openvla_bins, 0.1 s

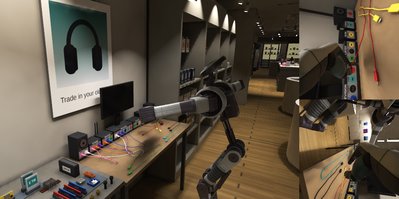R 416 161 2290, -75 66 8, 0 12 -99, 16, tips 21 33 153, 23 84 155, 9 54 92. L -87 252 2087, -77 62 16, 9 36 -93, 0, tips 18 -45 153, 24 -71 155, 9 -56 78. Base. Camera 835, 1 -97 -24

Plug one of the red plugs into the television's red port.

128 128 128 128 128 128 35 128 128 128 128 128 128 128 128 128 125 130 128 126 147 132 1 128 128 128 128 128 128 128 128 128 128 128 128
